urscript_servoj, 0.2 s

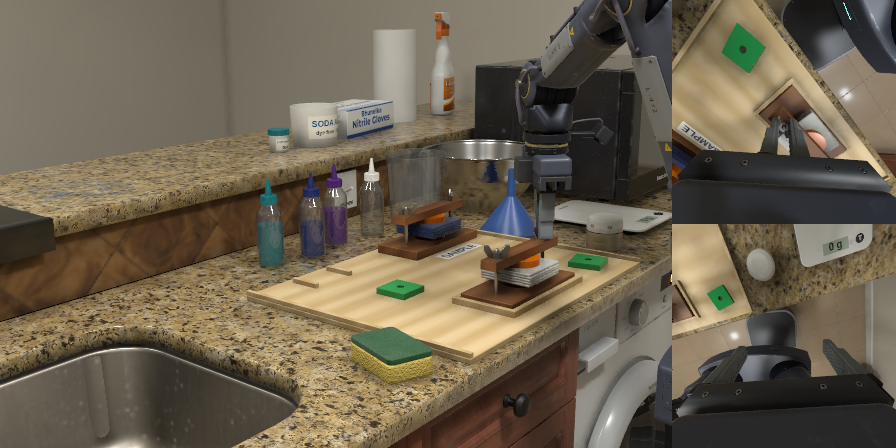R joints -29 0 3 106 -17 86 35, 314 -140 1125, 0 0 -100, 0 -100 0, 110. L joints -17 14 1 111 -21 63 -96, 383 153 1006, 0 -1 -100, -81 58 -1, 13. Torso joints 504. Base. Camera -446 1192 1347, 77 -59 -24, -61 -79 -2
servoj([-0.5088, -0.0058, 0.0518, 1.8464, -0.2949, 1.4972, 0.6117]) # right
rq_move(0) # right
servoj([-0.3037, 0.2450, 0.0107, 1.9381, -0.3738, 1.0942, -1.6834]) # left
rq_move(225) # left
set_torso([0.504])
set_base([0.000, 0.000, 0.0000])

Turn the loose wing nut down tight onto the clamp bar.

servoj([-0.2755, 0.2439, 0.0477, 1.9433, -0.3899, 1.0930, -1.9282]) # left
rq_move(254) # left
